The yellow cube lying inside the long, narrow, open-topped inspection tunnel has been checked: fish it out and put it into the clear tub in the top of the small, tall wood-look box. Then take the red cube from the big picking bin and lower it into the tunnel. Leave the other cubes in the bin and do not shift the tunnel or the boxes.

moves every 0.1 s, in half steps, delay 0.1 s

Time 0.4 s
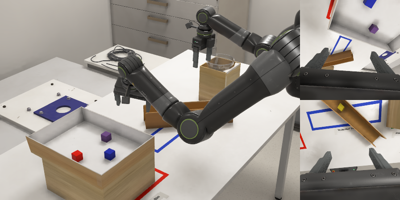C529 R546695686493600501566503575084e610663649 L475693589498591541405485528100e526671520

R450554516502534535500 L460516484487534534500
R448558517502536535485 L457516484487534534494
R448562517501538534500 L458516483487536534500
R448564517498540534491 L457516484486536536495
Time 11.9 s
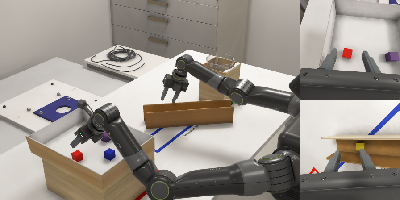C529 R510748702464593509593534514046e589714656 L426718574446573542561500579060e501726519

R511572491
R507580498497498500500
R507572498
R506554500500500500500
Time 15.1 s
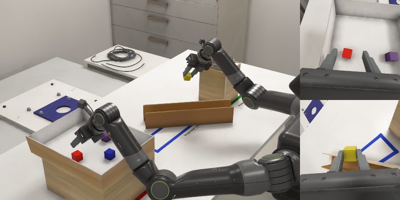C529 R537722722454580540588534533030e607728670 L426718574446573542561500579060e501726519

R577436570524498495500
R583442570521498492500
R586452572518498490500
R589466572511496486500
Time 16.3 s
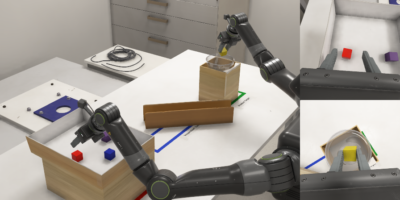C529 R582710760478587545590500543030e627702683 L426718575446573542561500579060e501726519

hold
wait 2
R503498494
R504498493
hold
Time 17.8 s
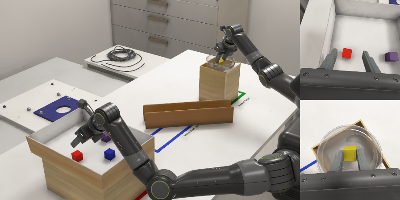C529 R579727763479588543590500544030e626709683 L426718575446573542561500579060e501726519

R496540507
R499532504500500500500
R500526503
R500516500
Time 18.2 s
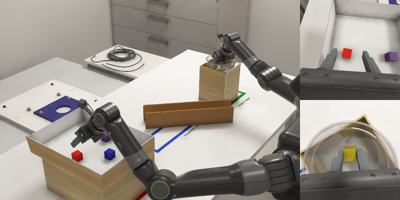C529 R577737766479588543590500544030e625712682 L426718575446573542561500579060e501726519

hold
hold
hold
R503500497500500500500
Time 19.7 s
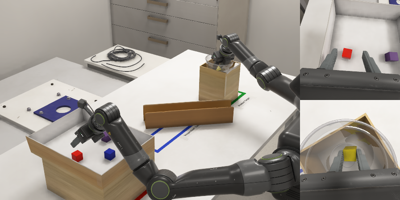C529 R577738766480588543590499544033e624711682 L426718575446573542561500579060e501726519

hold
R504486493500500503500
R507468487
R511440480
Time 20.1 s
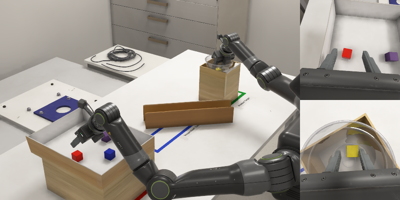C529 R577736766480588542590500544043e624712682 L426718575446573542561500579060e501726519

R513412474504500504500
R516396471507500504500
R516398471507500504500
R512412476507500504500
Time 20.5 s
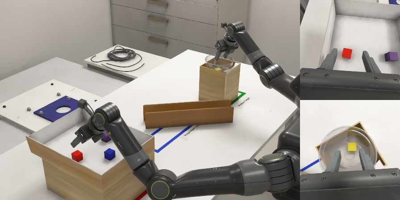C529 R580717761478586546590500544043e627709683 L426718575446573542561500579060e501726519

R509436481506500503500
R505462489
R503484494501500501500
hold
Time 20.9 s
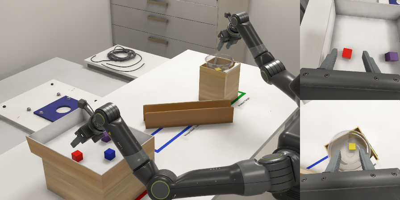C529 R581705758476584549590500544043e628705684 L426718575446573542561500579060e501726519

hold
hold
R503498497
R503492497e494492497 L501500499e502498507
R503486497e493484499 Le502496504
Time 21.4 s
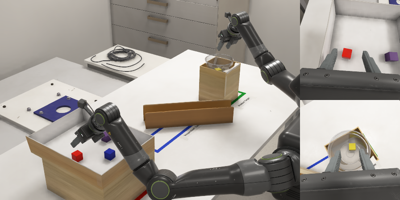C529 R582705758476584549590500544043e628705684 L426718575446573542561500579060e501726519

R501480496e494478497 L503500497e504494501
R501474496e494472497 Le506492500
R503470497e493468499 Le506490500
R501466499e491464497 Le507490501
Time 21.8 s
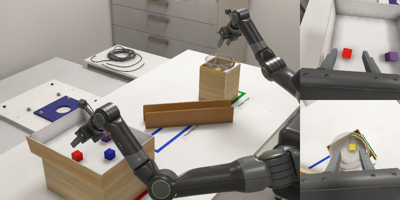C529 R581700757476584549590500544043e628701684 L426718575446573542561500579060e502725518

R501462499e491460497 Le507488501
R501460496e491458497 L501500499e507486501
R501458496e491458497 Le508486500
R503456497e491456497 Le508486500
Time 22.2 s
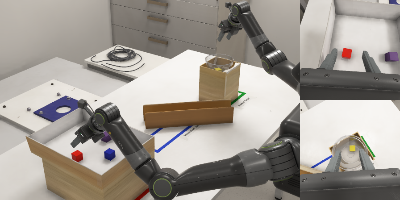C529 R581692758476584549590500544043e628693684 L426719575446573542561500579060e503723517

R503458497e491456497 Le508484500
R503460497e494458497 Le508484500
R503462497e494460497 Le510482501
R503466497e494462497 Le509482503
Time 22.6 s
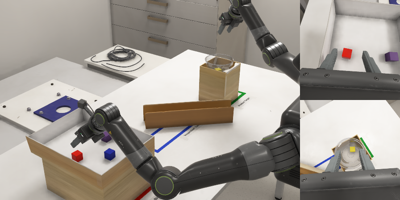C529 R581683758476584549590500544043e628684684 L426719575446573542561500579060e505719515

R503468497e494466497 Le509482503
R503474497e494470497 L503498497e507484504
R503480497e494476497 Le504486504
R501486496 L501496499
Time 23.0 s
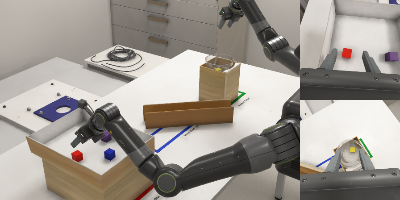C529 R582677758476584549590500544043e628677684 L426719575446573542561500579060e507716514

R500490497 L501496499
hold
hold
hold
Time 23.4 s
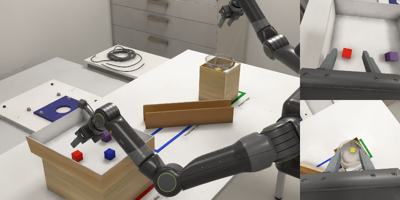C529 R581676758476584549590500544043e628675684 L426719575446573542561500579060e507716514

L499512499493504493500
L493528499485510483500
L492538500482514478500
L492546500480514478500
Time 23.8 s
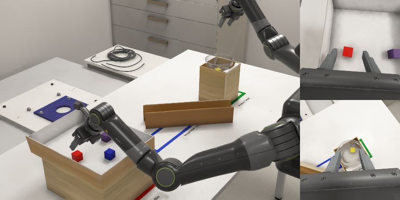C529 R581675758476584549590500544043e628675684 L425723575454580539565500576060e506713517

R503498497 L493546502484510482500
L494542503491506489500
L497536503
L499526501
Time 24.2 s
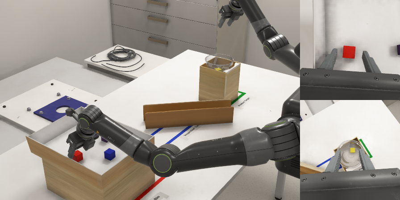C529 R581676758476584549590500544043e628675684 L423733576467588533570500571060e504705525

L499514499
L501504499
hold
L503498497500500500463
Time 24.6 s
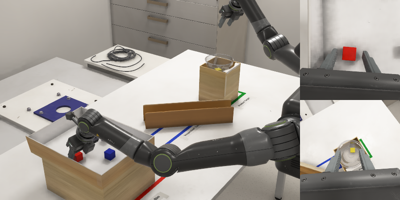C529 R581675758476584549590500544043e628675684 L422736576467588533570500572060e505706526

hold
hold
hold
hold
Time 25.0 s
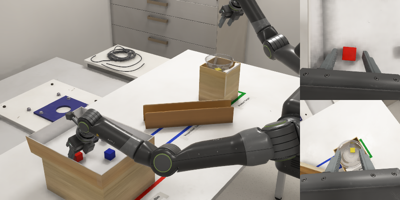C529 R581675758476584549590500544043e628675684 L422736576467588533570500571055e505705526

hold
hold
L504498498
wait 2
L503498497500500500490
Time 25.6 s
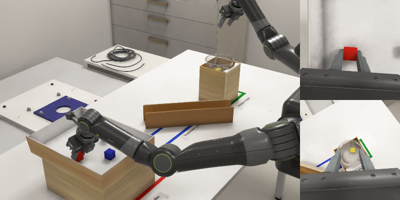C529 R581675758476584549590500544043e628675684 L422736576467588533570500571029e505706526

hold
hold
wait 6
L501498496
L501500496
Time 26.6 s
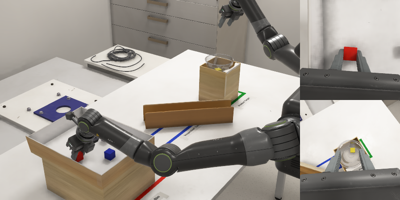C529 R581675758476584549590500544043e628675684 L422736576467588533570500571029e505705526

hold
hold
R486500471496494504500 L503472497
R469502443492488509504 L506444500501502501500
R451502418488482513500 L525422515504510504500
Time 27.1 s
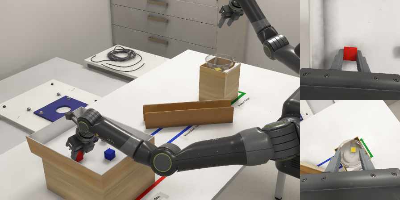C529 R580676755474584547589502546043e628676684 L422734576467588533570500571029e504704526

R439502399485476516506 L548416534509520505500
R434504389482472519500 L572434554516532507500
R431504386481470518509 L590458571520542508500
R430504385481470518500 L600470578522548509500
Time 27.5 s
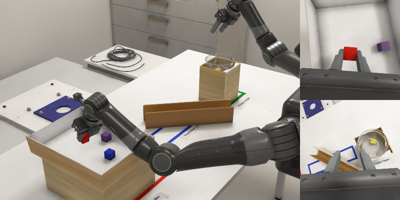C529 R567676735457584533579517559049e627684683 L431718583468584543580499561029e504705524

R430502385481472520500 L601468579523548508500
R433502385479472519500 L603468578523548508500
R433502385479470519505 L603466578523548511500
R433504385478470518500 L604466576523548511500
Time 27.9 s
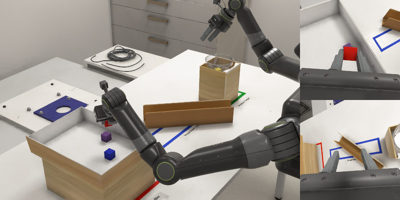C529 R552677710442580510561536570052e623690681 L453711600482574565596498529029e508713525

R436506385478472515500 L604466576523548511500
R436510385476472513500 L606466575523548508500
R436512385475472512500 L607466573523548508500
R438514384473472508500 L605466572523548511500
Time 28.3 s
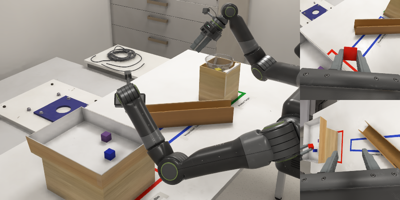C529 R537679686433573484541554574057e614697675 L475704617503561579600504493029e512718533

R443516386472474504503 L604466570523546511500
R444520390470474502500 L601466568522546509500
R449522397472474501500 L597468564522544509500
R459518418477480498500 L579474550517534508500
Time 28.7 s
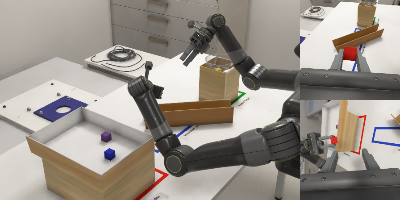C529 R523683661437564456524570567057e603703665 L498697633528548583590516460029e518719545

R474512443483486498500 L555482532511522505500
R489506468 L529490513506512503500
R500502489497498500500 L511496502
R501498499
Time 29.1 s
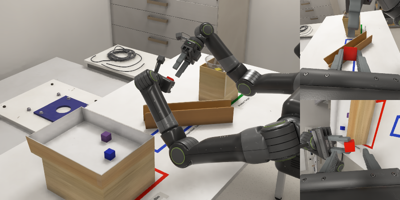C529 R516687648443558441518578560060e596705658 L510693641542542580580524446029e522718553

hold
hold
hold
R504498498 L500500497
R504496501
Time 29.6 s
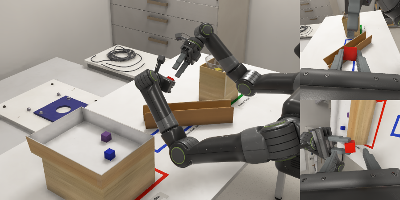C529 R516687648443557441517578560060e596705658 L510693642542542580580524446029e522718553

L500498497
hold
hold
hold
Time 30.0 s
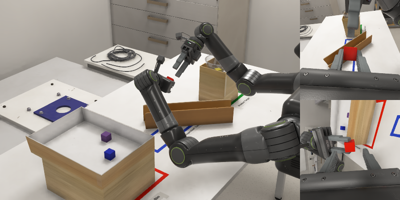C529 R517687648443558441517578560060e597705659 L510693641542542580581524446029e521717553

R491510486
R482520475499500501500
R478524471
R478524474
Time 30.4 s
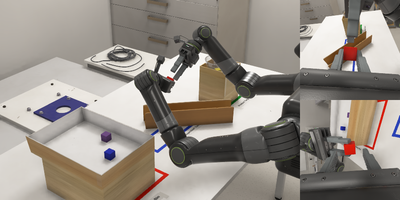C529 R514690645443557441517579559060e595706656 L510693641542542580581524446029e521717553

R481520477
R487514482
R494506489
hold
